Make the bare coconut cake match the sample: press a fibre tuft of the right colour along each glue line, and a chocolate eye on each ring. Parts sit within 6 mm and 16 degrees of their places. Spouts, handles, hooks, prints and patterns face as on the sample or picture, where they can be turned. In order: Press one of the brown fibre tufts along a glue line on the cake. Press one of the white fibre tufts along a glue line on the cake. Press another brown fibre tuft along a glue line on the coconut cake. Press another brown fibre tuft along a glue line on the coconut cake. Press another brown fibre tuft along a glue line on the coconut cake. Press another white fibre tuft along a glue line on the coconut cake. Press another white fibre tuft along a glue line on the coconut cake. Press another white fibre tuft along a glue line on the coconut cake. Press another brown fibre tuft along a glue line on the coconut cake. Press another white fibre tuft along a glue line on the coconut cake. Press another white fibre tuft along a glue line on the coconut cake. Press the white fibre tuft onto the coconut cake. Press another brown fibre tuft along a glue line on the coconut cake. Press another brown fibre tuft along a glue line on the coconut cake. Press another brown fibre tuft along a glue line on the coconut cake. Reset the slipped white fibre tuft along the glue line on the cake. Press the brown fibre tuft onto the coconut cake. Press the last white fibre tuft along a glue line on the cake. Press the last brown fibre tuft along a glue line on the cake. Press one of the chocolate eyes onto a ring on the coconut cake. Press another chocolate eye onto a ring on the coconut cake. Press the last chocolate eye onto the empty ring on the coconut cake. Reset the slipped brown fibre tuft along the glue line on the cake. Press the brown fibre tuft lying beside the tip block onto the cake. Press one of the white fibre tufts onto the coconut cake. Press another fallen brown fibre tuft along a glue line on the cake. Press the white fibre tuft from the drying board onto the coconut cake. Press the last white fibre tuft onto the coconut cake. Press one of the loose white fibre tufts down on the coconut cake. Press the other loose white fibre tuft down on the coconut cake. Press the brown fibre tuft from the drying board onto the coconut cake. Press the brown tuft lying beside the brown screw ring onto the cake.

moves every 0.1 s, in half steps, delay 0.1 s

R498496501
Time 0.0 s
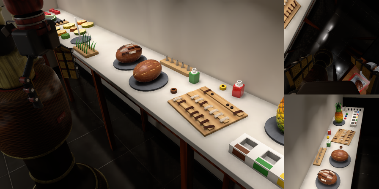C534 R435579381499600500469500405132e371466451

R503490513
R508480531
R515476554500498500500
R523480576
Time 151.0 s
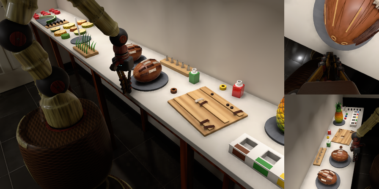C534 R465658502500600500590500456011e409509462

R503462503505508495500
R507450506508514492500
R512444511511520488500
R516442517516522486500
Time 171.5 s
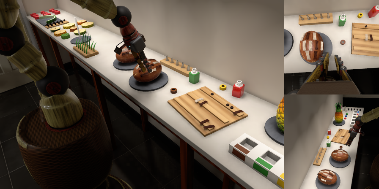C534 R496628492526595518555501416022e394506453

R563514415491506510500
R563516415489506510500
R565516416489508510500
R565516418489508510500
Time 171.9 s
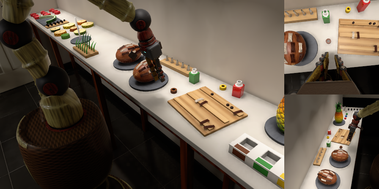C534 R508631476520597513552501415022e406506456

R564518420490506508500
R562520419492506508500
R562520419491506510500
R562522419489506510500
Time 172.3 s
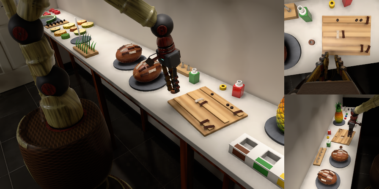C534 R524636457511599506548500412022e428510454

R562524419490506508500
R562526421492504506500
R560526423492504506500
R556530430492504506500
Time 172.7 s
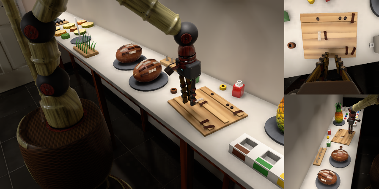C534 R536642442505600501545499411022e442515450

R547532440493504504500
R531528459
R519522476496502499500
R507512489
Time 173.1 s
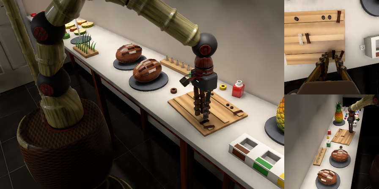C534 R545649430501600498543498410022e456523445

R501506496498500499500
hold
hold
hold
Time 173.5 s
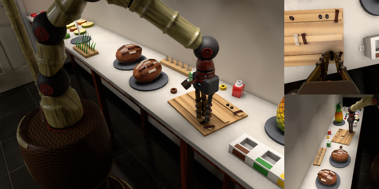C534 R546650429501600497543497410022e457523445

hold
hold
R497496503
R497496505
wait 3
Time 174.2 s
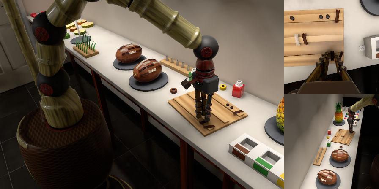C534 R545650430501600497543497410022e457523445

R499506504
R499516504500498500500
R499518504
R499510502
R498502501
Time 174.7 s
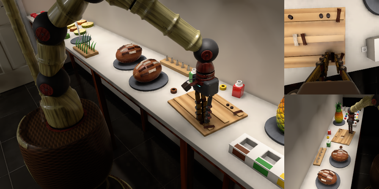C534 R546654430501600497544497410022e459525445

hold
hold
R496498499500500500487
hold
hold
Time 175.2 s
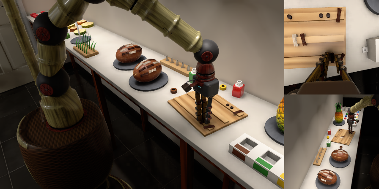C534 R546654430501600497544497410022e459525445

hold
R498498501
hold
hold
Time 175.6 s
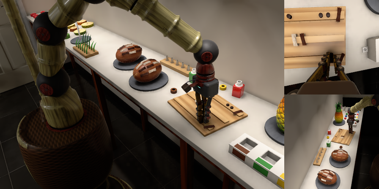C534 R546654430501600497544497410011e459525445

hold
R498492501
R498482501
R492468506499498498500
R483458518499498496500
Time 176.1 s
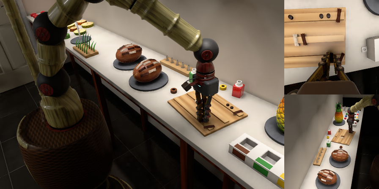C534 R545651431502600497544497410011e457523446

R470450538498498493500
R457448553496496491500
R448450565496494491500
R443454570497494489500
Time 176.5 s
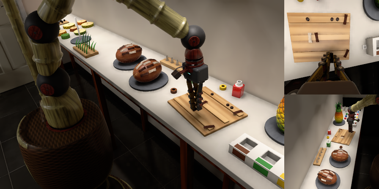C534 R537641441508599495546491412011e443515451

R440456571495494486500
R440458573495492486500
R437462576495492486500
R437468576495492486500
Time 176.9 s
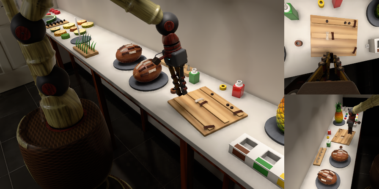C534 R524633458520598491550482415011e422508456

R437470576495492486500
R437470576496492484500
R437474576496492484500
R437476576496492484500
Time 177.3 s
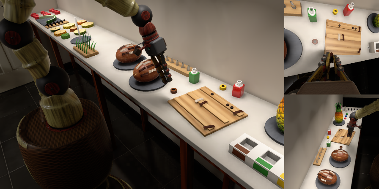C534 R511627475533594488552471419011e403506456

R437480576496492484500
R437482576496492484500
R436486578497492487500
R436490578497492487500
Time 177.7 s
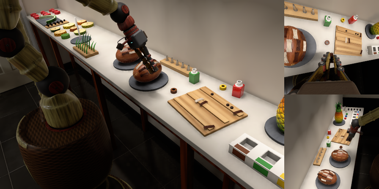C534 R497623492545588486552461424011e392508451

R436494578495492486500
R438498581495492486500
R438504581497492489500
R439510581497492489500
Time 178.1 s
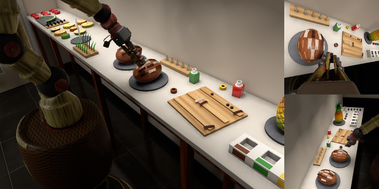C534 R483623510556582485551452429011e394509449

R445518577497494489500
R453528568498496491500
R468532552500496494500
R484530531
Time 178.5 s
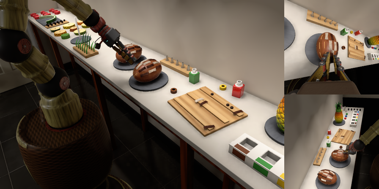C534 R473629525563576485550446432011e399511458

R494522515500498500500
R501512504500498500500
R502504499
hold
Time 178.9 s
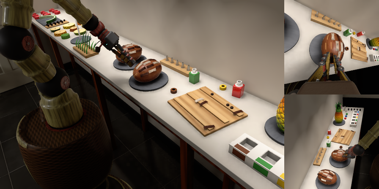C534 R473632527563576486550446433011e400512462

hold
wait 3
R502498494
hold
hold
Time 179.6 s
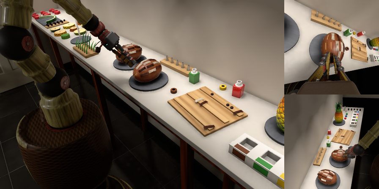C534 R473633527563576486550446433011e401512462

hold
R507502496500504500500
R514508493500506500500
R514510493
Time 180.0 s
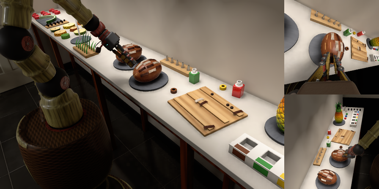C534 R474633526563576485549446432011e401513463

R507504496
R501498496501500498500
hold
hold
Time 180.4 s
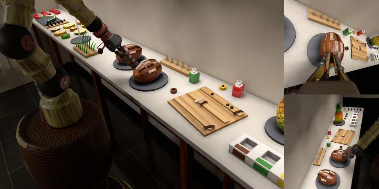C534 R476635526563576484548446431011e402513464

R501500498
hold
R501500496
hold
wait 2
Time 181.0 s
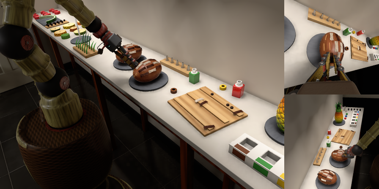C534 R476635526563576484548445431011e402513464

R501498498500500500507
hold
hold
hold
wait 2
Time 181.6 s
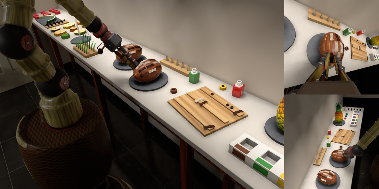C534 R476635526563576484548445431018e402513464

hold
hold
hold
hold
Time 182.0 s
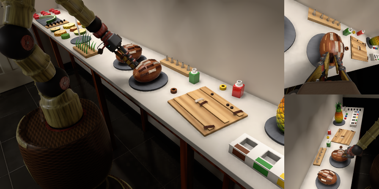C534 R476635526563576484548446431018e402513464

hold
hold
R499496496
hold
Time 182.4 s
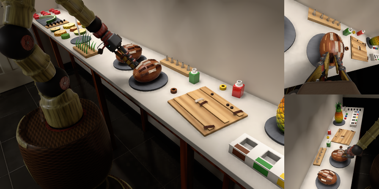C534 R476635526563576484548446431018e402513464

R499496498
hold
hold
R499496498
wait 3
R492490498
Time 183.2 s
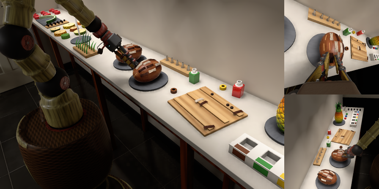C534 R476635526563576484548445431018e402513464

R488480499
R490468489501502502500
R500458475503504505504
R520454454505508505500
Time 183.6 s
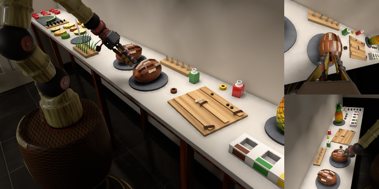C534 R474629524562577484548447430018e399511458

R538456433504510507500
R550466418506512510500
R558476412507514512500
R563488409507516512500
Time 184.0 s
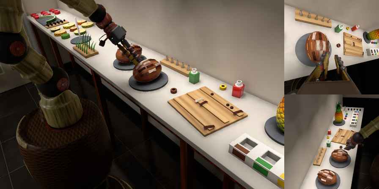C534 R485622508554583483546454424022e393509449

R565494409507518512500
R565502409507518512500
R567506410507518512500
R565510409507518514500
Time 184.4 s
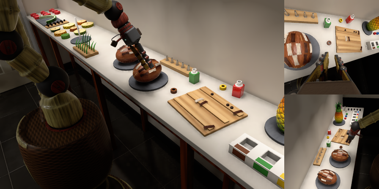C534 R499622489542589483540464415022e394508452

R564514411507520514500
R564518411509520515500
R565520409509518515500
R565524409507518512500
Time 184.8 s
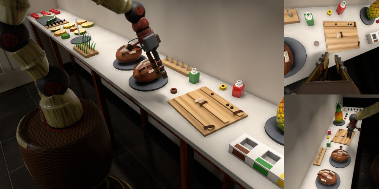C534 R513626470529595484531475408022e406507457

R564526411507520512500
R564528413507520514500
R563532415507518514500
R562536415507516512500
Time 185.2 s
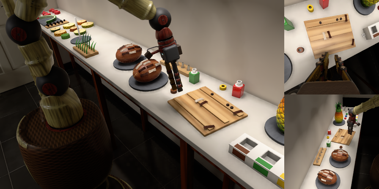C534 R527633451516598488520484403022e427510456

R562536415507516512500
R559536416505516512500
R558538420506514510500
R552540427504512507500
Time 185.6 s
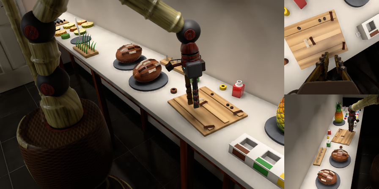C534 R540641433505600492510492401022e447518449

R545538437502510507500
R530532456501506504500
R517524474501504502500
R505514487
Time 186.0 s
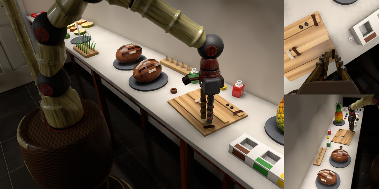C534 R548648423500600495505495400022e458524444

R501506496
hold
hold
R498498501500502500500
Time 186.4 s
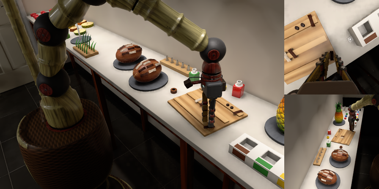C534 R549650422500600495505495400022e460526442

hold
hold
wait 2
R495496503
R495496505
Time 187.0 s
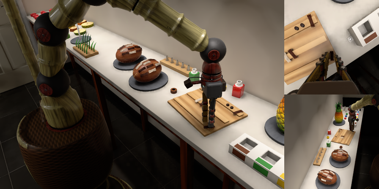C534 R549650422500600495504495400022e460526442

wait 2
R498496501
hold
R496500499
R495510497500498500500
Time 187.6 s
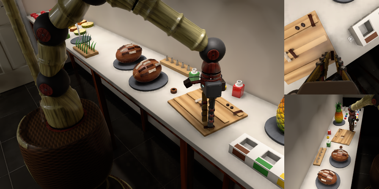C534 R548650422500600495504495400022e460526443

R495516497
R497514497
R498508499
hold
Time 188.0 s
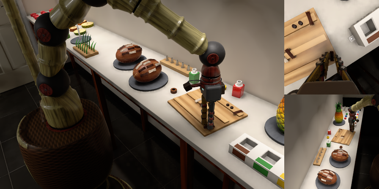C534 R548653421500600495505495400022e461527442

hold
R498498501500500500487
hold
hold
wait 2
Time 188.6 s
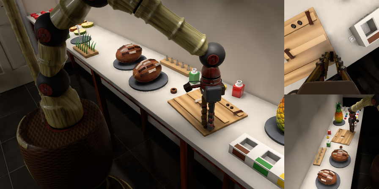C534 R548654421500600495505495400022e462527442

hold
hold
hold
R498492501
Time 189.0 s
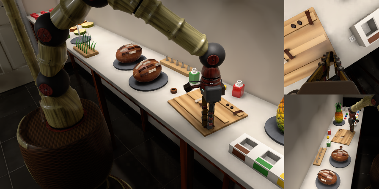C534 R548654421500600495505495400011e462527442

R498482501
R494472507499500498500
R486462521497498497500
R475454541494494498500
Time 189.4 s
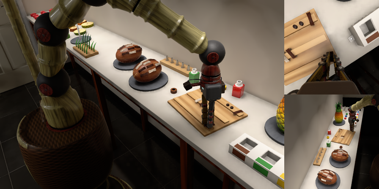C534 R548651422500600495505495400011e460526442

R466450559492492498500
R458452572493492496500
R453452579491492496500
R450454582488490497500
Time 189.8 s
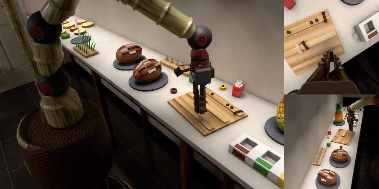C534 R540641436504599489510488401011e445516452

R449456584488488497500
R451458584488488497500
R451458586489488495500
R449460586489488495500
